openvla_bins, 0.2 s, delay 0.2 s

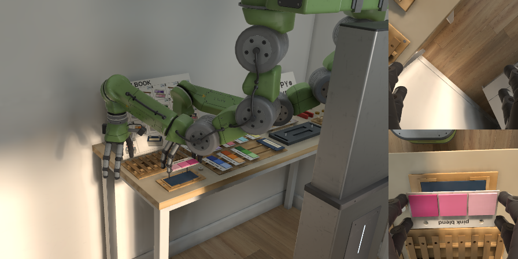R -44 117 1373, -4 92 39, -80 20 -57, 116, tips 18 -66 147, 18 66 147, -18 66 147, -18 -66 147. L -245 111 1262, -4 92 39, -15 38 -91, 126, tips 18 74 147, 18 -74 147, -18 -74 147, -18 74 147. Base. Camera 711, 4 -92 -39

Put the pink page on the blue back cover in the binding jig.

128 133 130 128 128 128 204 128 128 128 128 128 128 128 128 128 128 128 128 128 128 128 128 128 128 255 128 128 128 128 128 128 128 128 128 128 128 128 128 128 128
